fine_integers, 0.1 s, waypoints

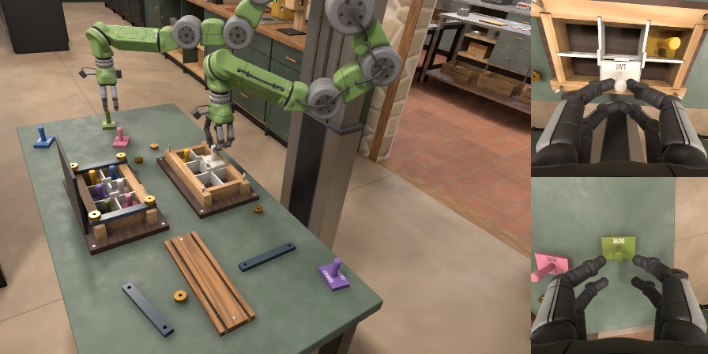R 529 -505 87, 0 0 -100, -23 -97 0, 36, tips 19 -26 147, 18 26 147, -18 26 146, -18 -26 146. L 337 3 120, 0 0 -100, 3 -100 0, 12, tips 19 15 146, 18 -13 145, -18 -6 144, -18 5 144. Base. Camera 838 912 697, -51 -66 -55, -82 56 9
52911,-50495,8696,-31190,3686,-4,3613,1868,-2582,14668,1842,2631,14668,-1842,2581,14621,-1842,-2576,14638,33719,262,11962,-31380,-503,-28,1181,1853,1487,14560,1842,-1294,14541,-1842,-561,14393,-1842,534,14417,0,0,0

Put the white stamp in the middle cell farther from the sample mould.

52911,-50593,8648,-31188,3871,43,3617,1868,-2504,14666,1842,2636,14662,-1842,2589,14615,-1842,-2599,14602,33728,279,11454,-31396,-247,-16,0,1853,400,14079,1842,244,13908,-1842,637,13801,-1842,-682,13802,-4,14,1
